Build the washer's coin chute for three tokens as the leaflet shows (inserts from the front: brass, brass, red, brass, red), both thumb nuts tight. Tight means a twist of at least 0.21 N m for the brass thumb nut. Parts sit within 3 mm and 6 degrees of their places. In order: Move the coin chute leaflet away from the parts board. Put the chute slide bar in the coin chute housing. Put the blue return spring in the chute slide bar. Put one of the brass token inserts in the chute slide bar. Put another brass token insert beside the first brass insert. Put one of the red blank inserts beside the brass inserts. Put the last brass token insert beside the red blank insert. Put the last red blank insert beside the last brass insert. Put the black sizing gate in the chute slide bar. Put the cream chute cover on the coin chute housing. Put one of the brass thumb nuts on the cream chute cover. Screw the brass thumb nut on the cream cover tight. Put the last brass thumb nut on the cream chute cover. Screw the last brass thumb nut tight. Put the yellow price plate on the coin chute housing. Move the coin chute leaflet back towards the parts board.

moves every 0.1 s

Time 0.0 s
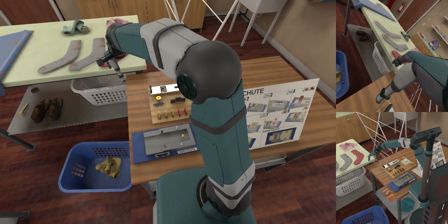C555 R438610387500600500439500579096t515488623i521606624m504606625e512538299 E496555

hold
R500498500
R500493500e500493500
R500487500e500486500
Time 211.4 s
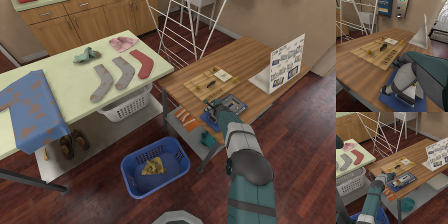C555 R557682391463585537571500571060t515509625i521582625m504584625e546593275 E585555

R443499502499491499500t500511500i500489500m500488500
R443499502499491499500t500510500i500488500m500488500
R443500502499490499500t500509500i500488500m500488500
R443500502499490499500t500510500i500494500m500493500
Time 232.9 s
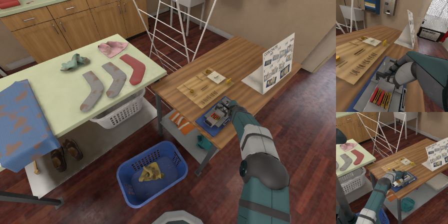C555 R581682387469588537576499565003t515538624i521555626m504556625e554595273 E585555

hold
hold
hold
R500500500
R500502500
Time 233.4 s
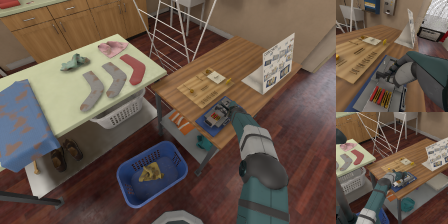C555 R581683387469587537576499565003t515538624i521555626m504556625e554595273 E585555

R500503500
R500502500
R500502500
R500503500
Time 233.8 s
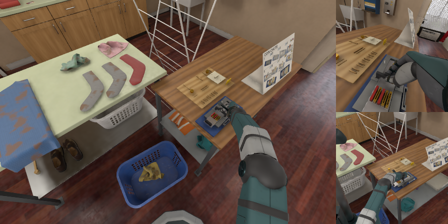C555 R581685387469587537576499565003t515538624i521555626m504556625e554596273 E585555

R500504500
R500505500
hold
R501502499
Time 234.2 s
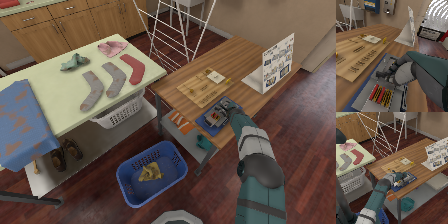C555 R581687387469588537576499565003t515538624i521555626m504556625e554598274 E585555

hold
R500500500
hold
hold
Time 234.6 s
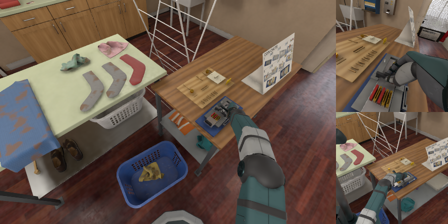C555 R581687387469587537576499565003t515538624i521555626m504556625e555598274 E585555

Rt501509498i499494498m500497499
Rt500501500i500499500m500499500
Rt500498500i500502500m500502500
R500500499t500496500i500504500m500504500
Rt500493499i500509500m500508500
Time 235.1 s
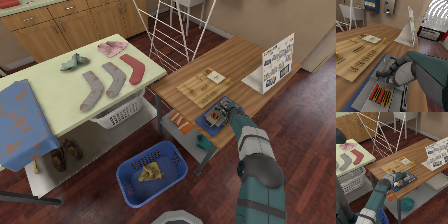C555 R581687387469588537576499565010t515534625i521558626m504559625e555598274 E585555

Ri500507499m500506500
Rt500497500i500504500m500503500
hold
hold
Ri500499500
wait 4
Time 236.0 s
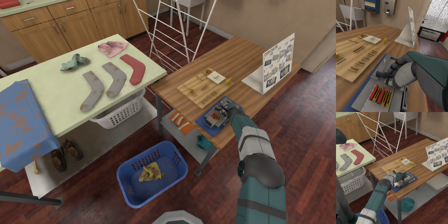C555 R581687387469587537576499565019t515530625i521563626m504563625e555598274 E585555

R500495500
R500487500
R502482494499499499500
R505481482497498497500
